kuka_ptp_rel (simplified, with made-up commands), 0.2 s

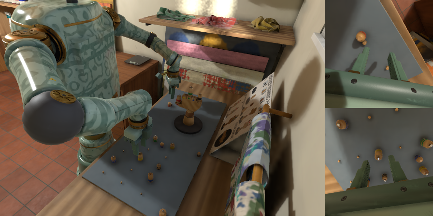R joints 90 49 -119 126 -133 79 -103, 323 -204 82, 0 0 -100, 30 95 0, 41. L joints 49 53 -68 114 95 -106 112, 376 251 63, 0 1 -100, -38 92 1, 41. Torso joints 461. Base. Camera 483 -671 617, -14 81 -58, 98 19 4

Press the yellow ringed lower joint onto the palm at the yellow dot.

R: PTP_REL {A1 0.05, A2 0.07, A3 -0.01, A4 0.12, A5 0.00, A6 0.05, A7 0.01}
